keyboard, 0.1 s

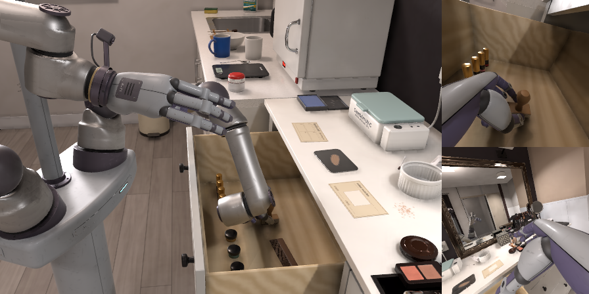R -34 265 635, 73 55 42, 63 -29 -72, 106, tips 16 -12 136, 28 115 137, 5 116 138, -18 116 134. L 139 759 970, 67 71 23, 41 -10 -91, 2, tips 17 -33 136, 24 -71 138, 6 -32 79, -11 -28 70. Camera 1422, 0 47 88, 100 0 0

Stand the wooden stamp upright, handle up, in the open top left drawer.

L> thumb 0 1 0 index 0 -1 0
